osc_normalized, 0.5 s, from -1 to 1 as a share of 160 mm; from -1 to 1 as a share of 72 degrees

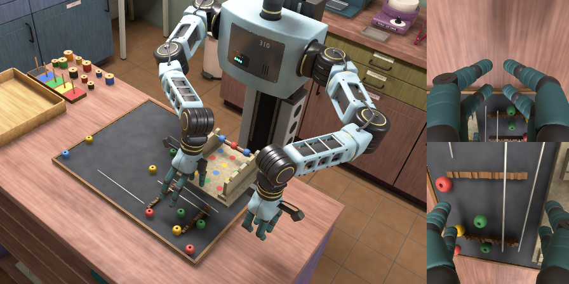R 560 91 62, 20 0 -98, -98 0 -20, 112, tips 19 -65 131, 19 65 131, -19 64 131, -19 -64 131. L 558 336 100, 0 0 -100, 100 0 0, 12, tips 19 14 132, 19 -14 131, -19 -14 131, -19 14 131. Base. Camera 1174 576 949, -62 -41 -67, -61 79 8

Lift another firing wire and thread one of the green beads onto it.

[-0.018, -0.023, 0.279, -0.018, -0.015, 0.021, -0.24, 0.000, 0.122, -0.002, 0.000, -0.104, 0.001, 0.000, -0.104, 0.001, 0.000, 0.104, 0.001, 0.005, -0.168, -0.044, 0.000, 0.000, 0.000, 0.79, 0.000, 0.000, 0.000, 0.000, 0.000, 0.000, 0.000, 0.000, 0.000, 0.000, 0.000, 0.000, 0.000, 0.000, 0.000]
